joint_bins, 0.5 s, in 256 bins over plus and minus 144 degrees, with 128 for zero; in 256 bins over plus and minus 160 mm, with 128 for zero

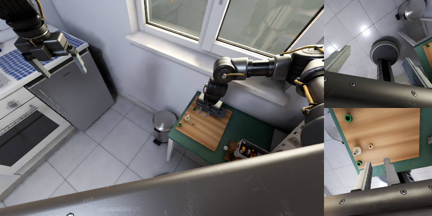R joints 79 44 -105 108 -71 -14 17, 450 -304 172, -1 0 -100, -70 -72 0, 26. L joints 127 29 -120 100 -74 30 157, 531 252 481, 0 0 -100, 0 -100 0, 110. Torso joints 896. Base. Camera 119 -13 799, 54 -10 -84, -18 -98 0

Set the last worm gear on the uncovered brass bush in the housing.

123 118 127 111 134 129 122 61 128 128 128 128 128 128 128 255 127 128 128 128
